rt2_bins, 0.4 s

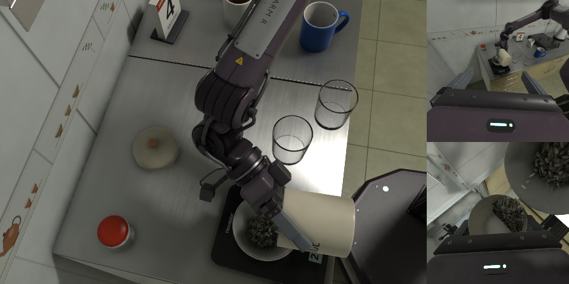R 420 -317 146, 8 92 -39, -54 -29 -79, 96. L 437 49 411, 4 -90 -43, -100 -3 -2, 110. Camera 592 -302 813, -27 -31 -91, -65 76 -7

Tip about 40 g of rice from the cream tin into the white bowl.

0 128 128 128 128 128 128 56 128 128 128 128 128 128 0
